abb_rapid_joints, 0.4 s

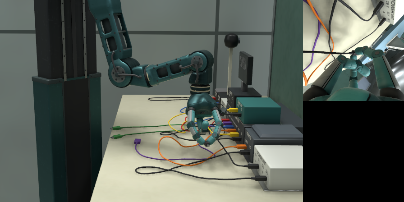R joints -20 10 100 -2 -108 59, 489 55 79, 52 -43 -74, 57 -47 67, 20, tips 0 29 103, 12 7 149, -11 7 150. Torso joints 790. Base. Camera 1223 -898 480, -69 69 -23, 70 71 1
MoveAbsJ [-20.1,9.8,99.6,-2.1,-108.4,59.2], vmax, fine, tool0;
g_MoveTo 20.5;
Set_thumb [0.0,29.2,103.4];
Set_index [11.5,6.6,149.4];
Set_middle [-11.4,6.6,149.7];
Set_torso [789.6];
Set_base [0.0,0.0,0.0];

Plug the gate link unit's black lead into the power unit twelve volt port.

MoveAbsJ [-13.1,11.0,98.6,-1.1,-108.7,34.5], vmax, fine, tool0;
g_MoveTo 5.5;
Set_thumb [0.0,29.1,103.5];
Set_index [-2.7,-0.9,140.5];
Set_middle [3.1,-2.1,140.6];
